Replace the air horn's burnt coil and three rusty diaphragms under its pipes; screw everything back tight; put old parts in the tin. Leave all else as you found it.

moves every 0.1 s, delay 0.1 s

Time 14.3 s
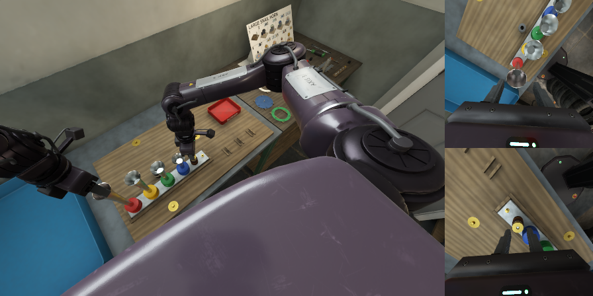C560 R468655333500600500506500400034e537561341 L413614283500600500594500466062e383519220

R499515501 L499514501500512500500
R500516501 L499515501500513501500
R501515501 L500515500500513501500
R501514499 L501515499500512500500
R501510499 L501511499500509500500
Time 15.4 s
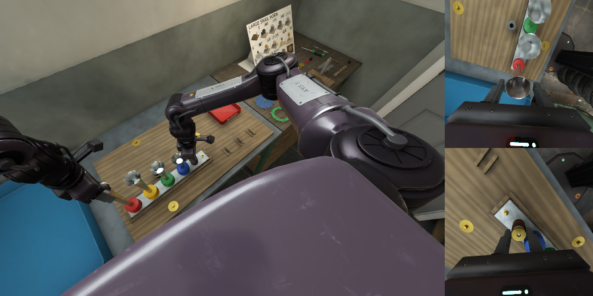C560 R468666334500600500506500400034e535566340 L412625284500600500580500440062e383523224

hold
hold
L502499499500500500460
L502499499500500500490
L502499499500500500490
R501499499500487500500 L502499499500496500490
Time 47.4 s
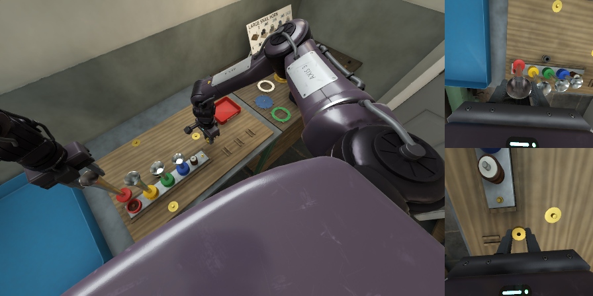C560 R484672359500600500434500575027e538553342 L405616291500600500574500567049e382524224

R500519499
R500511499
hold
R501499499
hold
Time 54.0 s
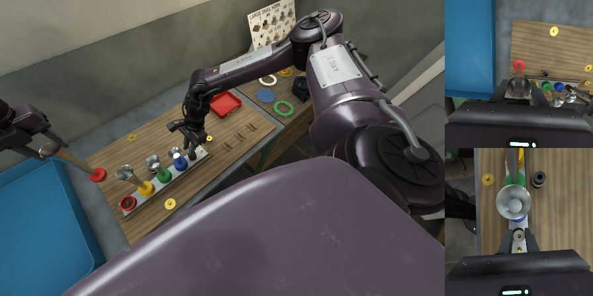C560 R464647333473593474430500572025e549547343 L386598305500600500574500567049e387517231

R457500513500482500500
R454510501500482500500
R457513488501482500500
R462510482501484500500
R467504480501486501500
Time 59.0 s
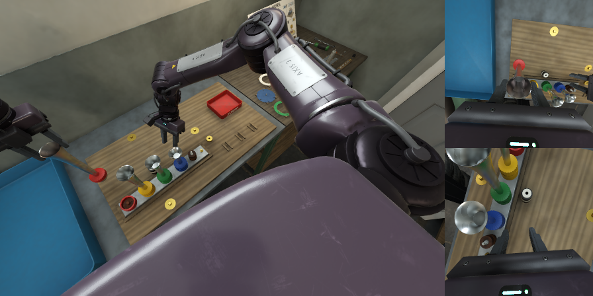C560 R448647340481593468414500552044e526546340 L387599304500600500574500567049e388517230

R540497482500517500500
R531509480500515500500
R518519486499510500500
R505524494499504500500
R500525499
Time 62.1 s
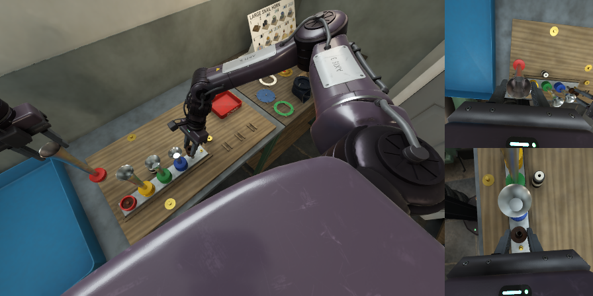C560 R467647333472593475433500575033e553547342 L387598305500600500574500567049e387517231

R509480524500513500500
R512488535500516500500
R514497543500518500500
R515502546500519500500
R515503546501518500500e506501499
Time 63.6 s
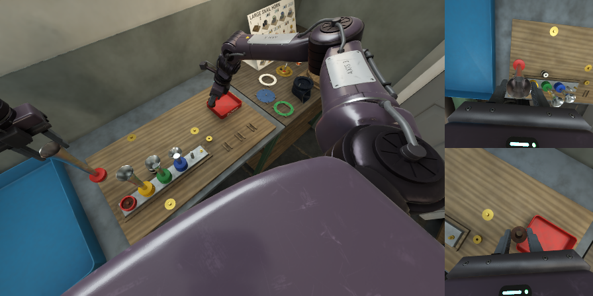C560 R486644398463593507521500598033e559550341 L387599304500600500574500567049e387517231

R510515531501516500500
R506517518501512500500
R503510506501506500500
R501502500
hold
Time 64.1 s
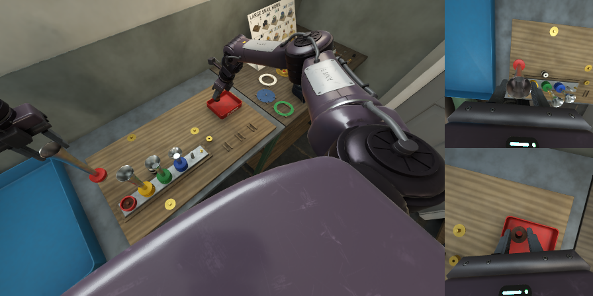C560 R492651415467593517547501588033e550556341 L387599304500600500574500567049e387517230

hold
hold
hold
R500498497
R500498497
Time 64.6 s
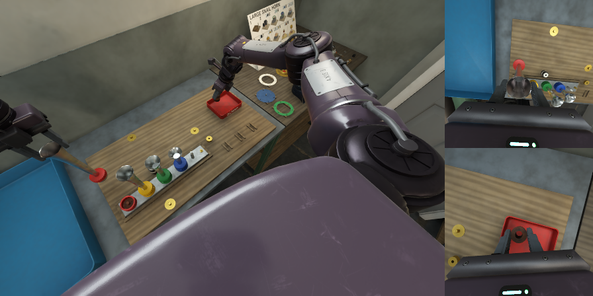C560 R492652416467593518547500588033e550557342 L387599304500600500574500567049e387517231

hold
hold
hold
R500510497
R499521497
R500524498
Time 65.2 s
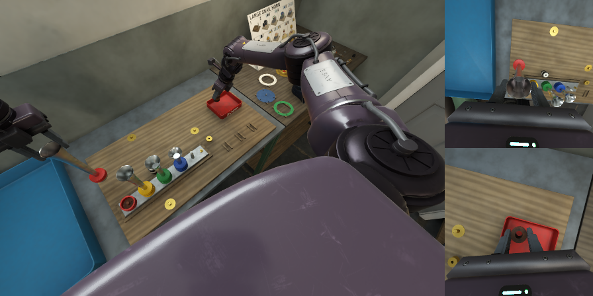C560 R492653415467593518547500588033e549558342 L387599304500600500574500567049e387517231

R500521498
R501512497
hold
R501498498
hold
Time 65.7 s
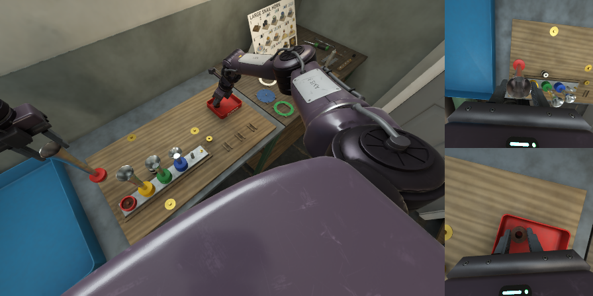C560 R492663415467593518547500588033e545563340 L387599304500600500574500567049e387517230

hold
R500498498500501500510
R500498497500501500508
hold
hold
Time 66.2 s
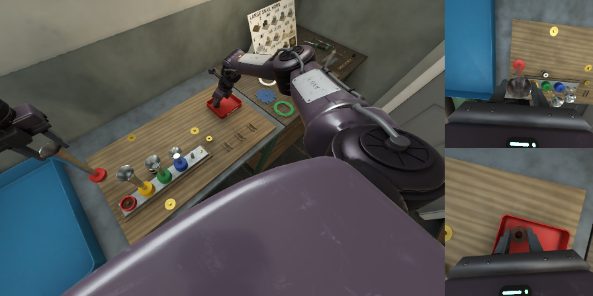C560 R491663415467593518548500588033e545563340 L387599304500600500574500567049e387517230

R501498498
hold
R500497498500499499510
R500487497
R499476495500498500500
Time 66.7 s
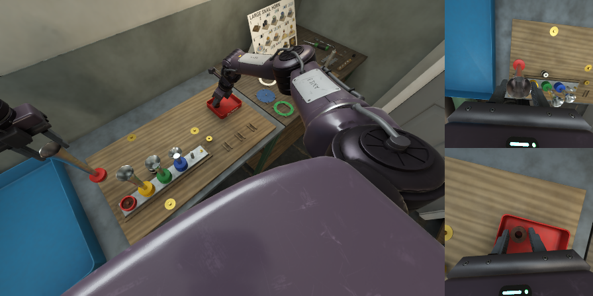C560 R491663415467593518548500588041e545563341 L387599304500600500574500567049e387517231

R494474487500492501500
R486477478500486500500
R481484471500483500500
R477490467500481500500
R476495465500481500500
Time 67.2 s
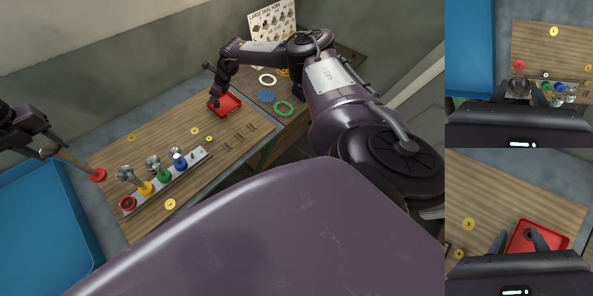C560 R485651407464593511530500595051e551555342 L387599304500600500574500567049e387517231

R476496465500481500500
R476496465500482500500
R476496465500482500500
R477498465500481500500
R477497466499481500500
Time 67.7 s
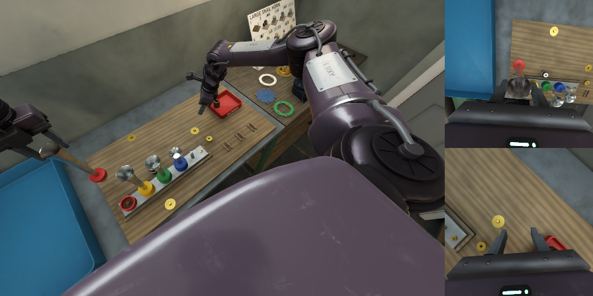C560 R472649389463593498494499600051e549552342 L387599304500600500574500567049e387517231

R477497466499482500500
R477497466500482500500e478494500
R477497465500482500500
R477496465500481500500
R478497466500481500500
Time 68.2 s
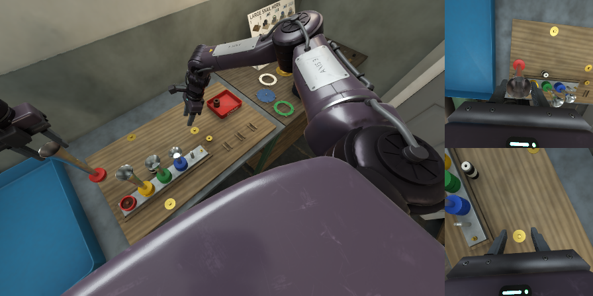C560 R459647370466593485460500591051e540548342 L387598304500600500574500567049e388517231

R478497466500482500500
R478497466500482500500
R478497466500482500500
R478497467500482500500
R478497466500481500500
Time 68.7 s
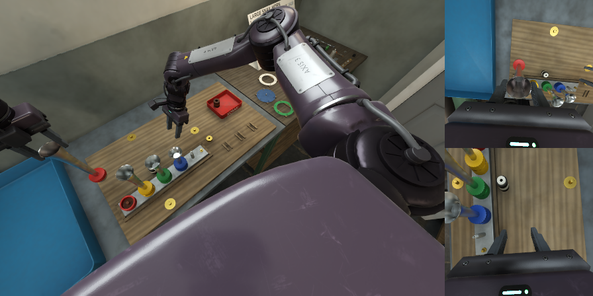C560 R447646353473593475432500574051e527546340 L387598304500600500574500567049e388517231

R478497466500481501500
R479498467500482500500
R480499467500482500500
R480501467500482500500
R483505471500484500500
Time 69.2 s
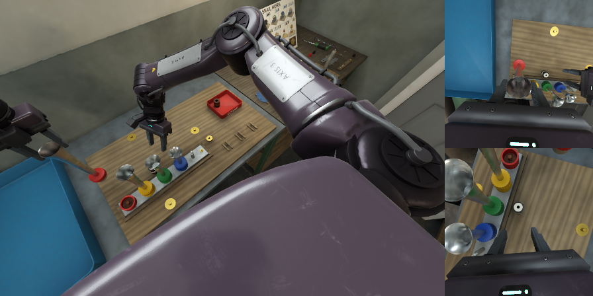C560 R434646333484593466409500542051e510544334 L387598304500600500574500567049e388517231

R487508476500486500500
R493509484500490500500
R498507491500494501500
R501504497500497501500
R502502499
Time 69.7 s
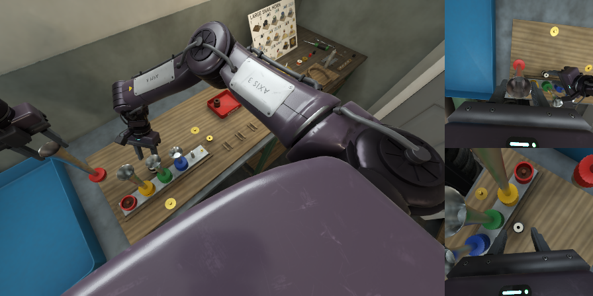C560 R427650322493593464402500519051e499546326 L387598305501600500574500567049e388517231

hold
R502500499500500500500
hold
hold
hold
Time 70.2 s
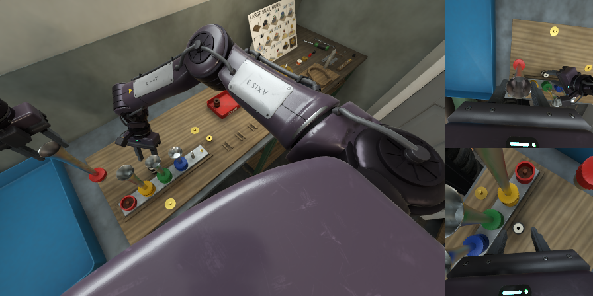C560 R427651322493593463402500518051e498547326 L387598305500600500574500567049e388517231

hold
R503499500
R504499501
R504499501
hold
hold
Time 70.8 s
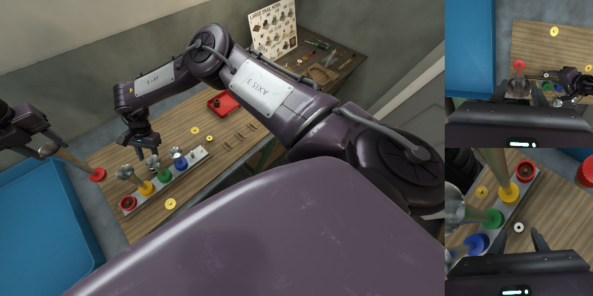C560 R427651323493593463402500518051e498547326 L387598305500600500574500567049e388517231

hold
R502508495
R501517491
R501520491
R501518494
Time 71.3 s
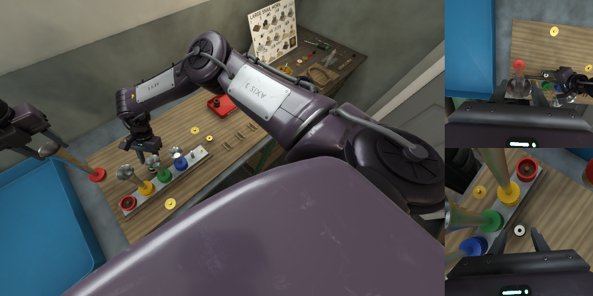C560 R427656320493593463402500518051e497549325 L387598305500600500574500567049e388517231

R501517495
R501514497
R502507498
hold
hold
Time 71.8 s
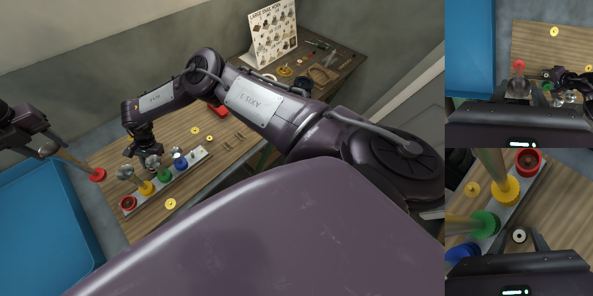C560 R427663319493593463402500518051e495555323 L387598305500600500574500567049e388517231

R502499499500500500460
R502499499500500500460
R502499499500500500460
R502499500500500500460
R502499500500500500467
hold
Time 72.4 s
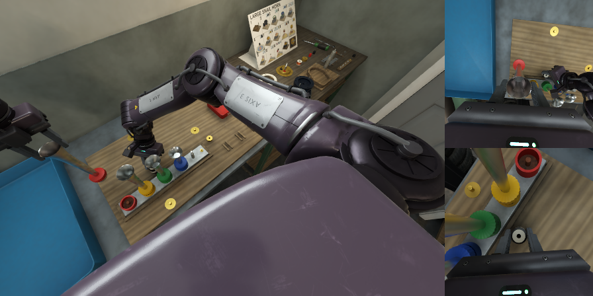C560 R427663319493593463402500518032e495555323 L387598305500600500574500567049e388517231

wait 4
R502498499 L502499499
R502495499e498499497 L502500499e501498505
R502489499e498494497 Le500495505
R502485499e497490497 Le499493506
R502484499e497487497 Le498493506
R502483499e497486497 Le499492506
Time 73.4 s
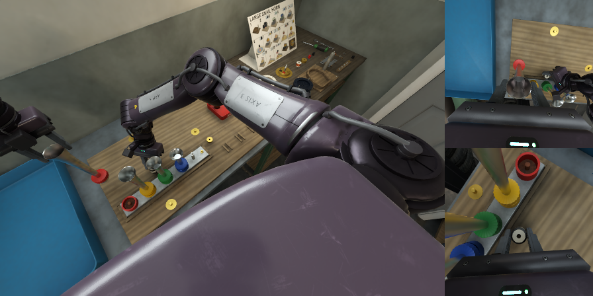C560 R427663319493593463402500518032e496555323 L387602304501600500574500567049e387518231

R502483500e497487497 Le499492506
R502485500e497489497 L501498500e499493506
R503488499e497492497 Le500495506
R503493499e497497497 L502498499
hold
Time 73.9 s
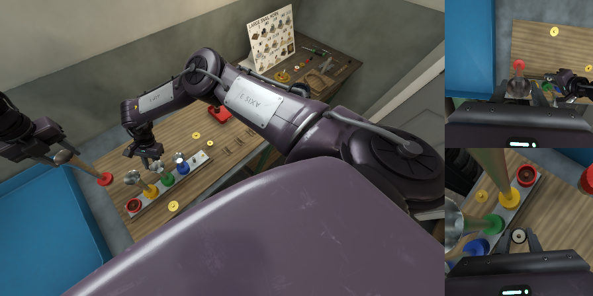C560 R427663319493593463402500518032e495555323 L387610305500600500574500567049e386521232

hold
hold
hold
R507494511500504500500
R515489523500508500500
R525487527500512501500
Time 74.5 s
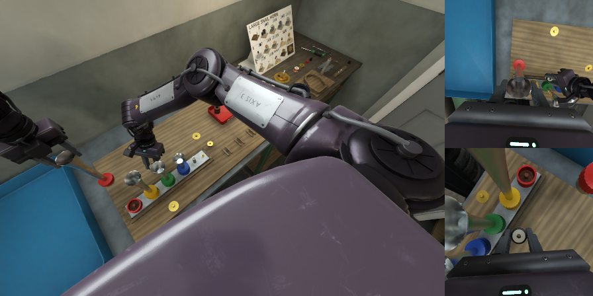C560 R428663321493593464402500521032e497555324 L387611304501600500574500567049e386522232

R532486525500514501500
R535485525500515500500
R536486524499515500500
R537487519499515500500
R539489512500515500500
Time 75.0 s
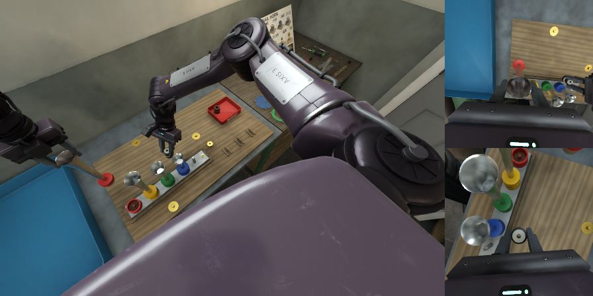C560 R443656335482593467411500546032e518549337 L387611304500600500574500567049e386522232

R541492503500515500500 L501499499
R541497495500514500500
R535500489500513500500
R526503486500511500500
R512505487500507500500
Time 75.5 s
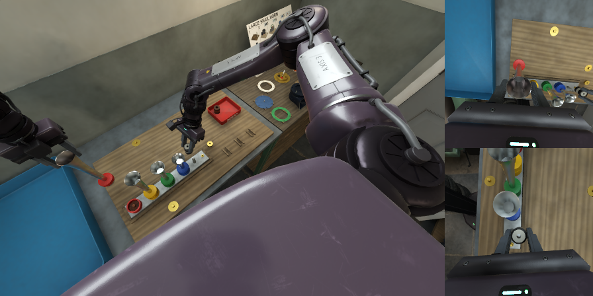C560 R464653337474593473427499569032e545546342 L387611304500600500574500567049e386522232

R501506490500505499500
R498504494
R499502497
R500500498
hold
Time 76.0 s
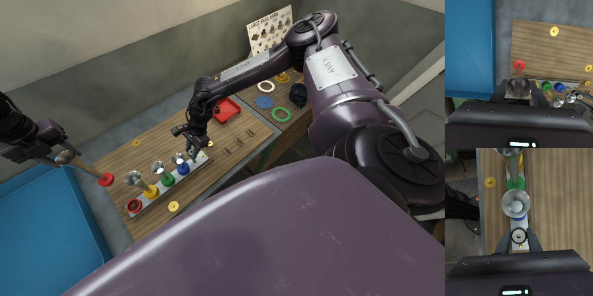C560 R467655333472593475433500574032e549548343 L387611305500600500574500567049e386522232

R501498499
hold
hold
hold
R500499499
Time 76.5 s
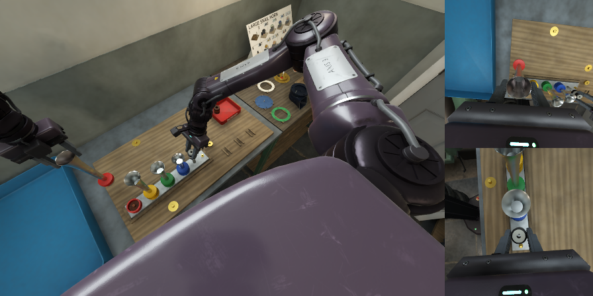C560 R467655333472593475433500574032e549548343 L386611304500600500574500567049e386522232

R499499498
hold
hold
hold
R502504500500501501500
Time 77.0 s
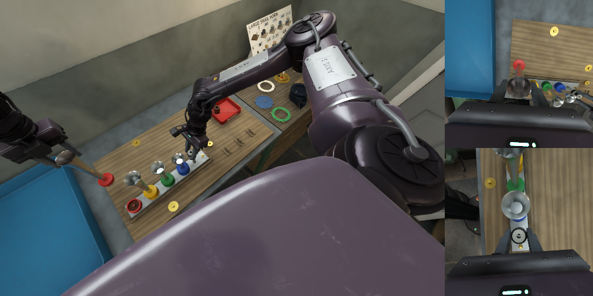C560 R466655332472593475433500574032e548548343 L387611304500600500574500567049e386522232

R503508500
R502510500
R501510499
R501511498
R501511499
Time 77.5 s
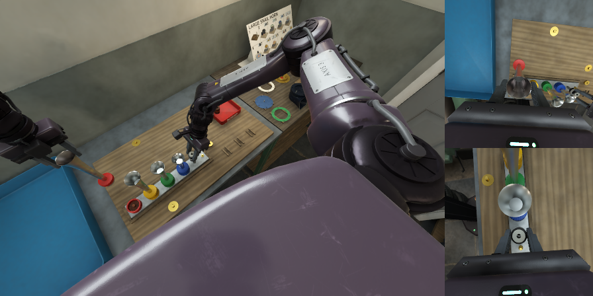C560 R467661332471593475434499575032e548551342 L387611304500600500574500567049e386522232

R501512499
R500511499
R500511499
R501510499500500500500
R501509499
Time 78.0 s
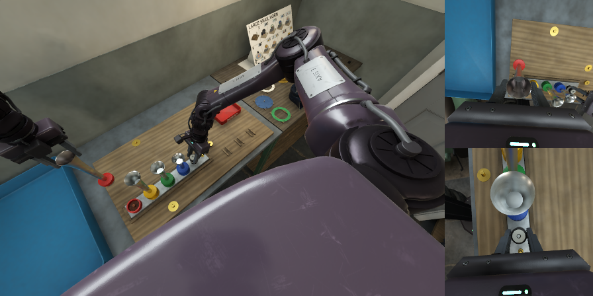C560 R466667332471593475434499575032e546555342 L387611304500600500574500567049e386522232

R501507499
R501503499
hold
hold
R501500499500500500514
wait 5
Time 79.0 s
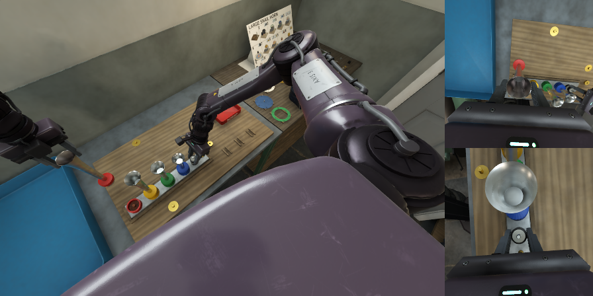C560 R467670333472593475434500575032e545557342 L387611304500600500574500567049e386522232

hold
hold
hold
hold
R500493499500501500470
R501481499
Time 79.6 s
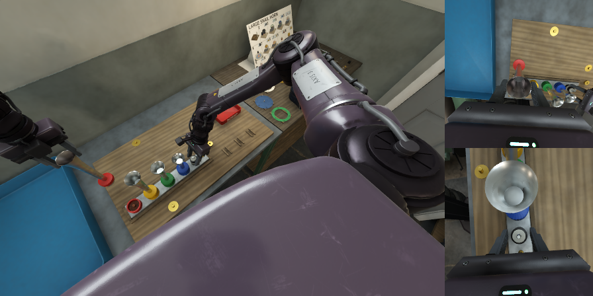C560 R467670332472593475434500575046e545557342 L387611304500600500574500567049e386522232

R503472496500505501500
R506470489500511503500
R510474481500516504500
R514480474500518504500
R512484468501518504500
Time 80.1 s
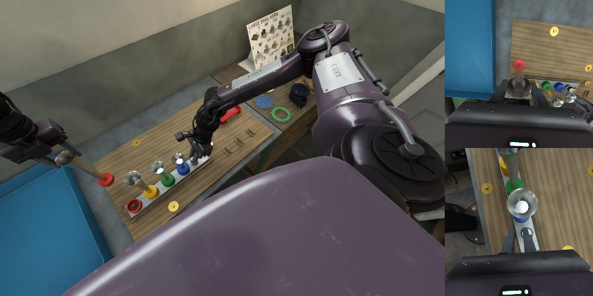C560 R469657328465591480447498584016e557552341 L387611304500600500574500567049e386522232

R506487465501518504500e518502496
R496492465500518504500e502506499
R486497467500518504500e488513502
R479500469500517504500e475516504
R474502473500518504500
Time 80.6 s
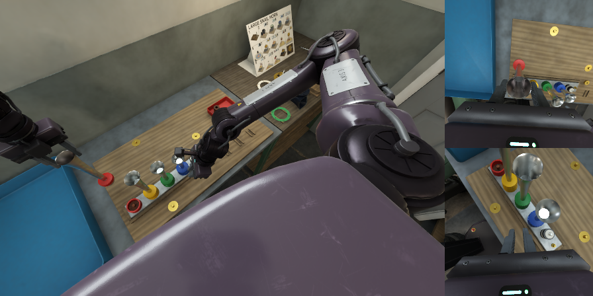C560 R468652309453588497483494598016e563555340 L386611305500600500574500567049e385522233

R471504476500518504500
R470505478500518504500
R471505479501518504500
R470505479501518504500
R470505479501518504500
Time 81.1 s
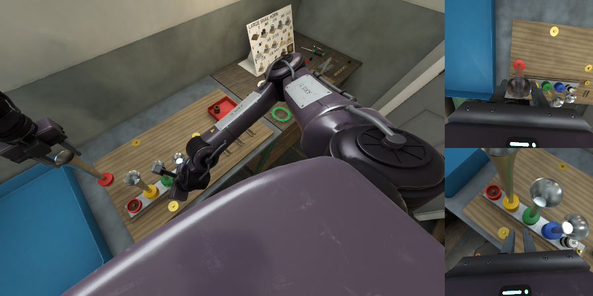C560 R451654296448584515518493598016e542567340 L386610305500600500574500567049e386522232

R470505480500518505500
R470505480500518505500
R470505480501518504500
R470505480501518504500
R470506481500518505500
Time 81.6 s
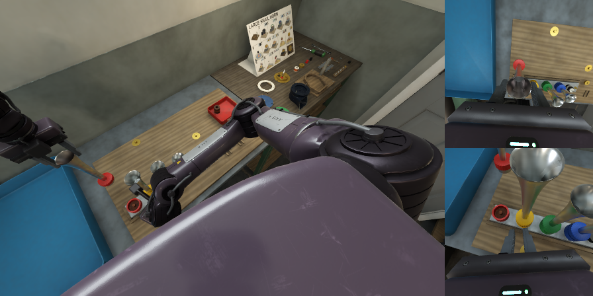C560 R434658285450580534551496586016e522588326 L387611305500600500574500567049e386522232

R473505482500517504500
R476504484501515504500
R482503487501511503500
R489502492500507502500
R495500496500504501500
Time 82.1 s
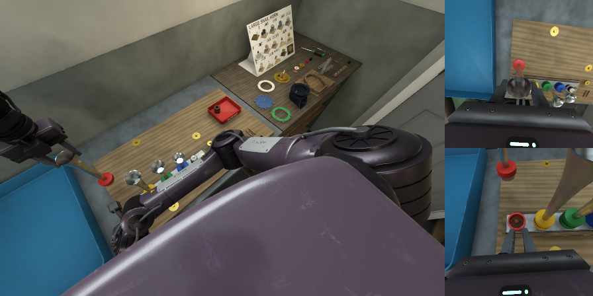C560 R420661277457577547573499568016e508599307 L387611305501600500574500567049e386522233

R499500498500502501500
hold
R501499500
hold
hold
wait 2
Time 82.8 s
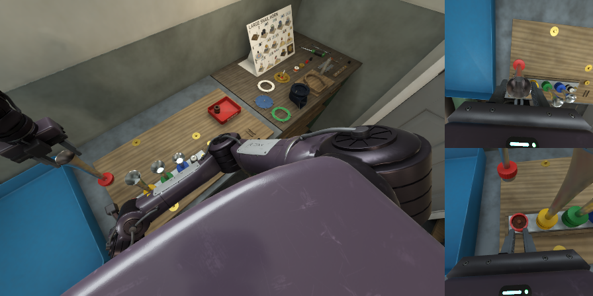C560 R419661276458577548575500566016e506600304 L387611305500600500574500567049e386522233

hold
R503499500
hold
R502500500
hold
hold
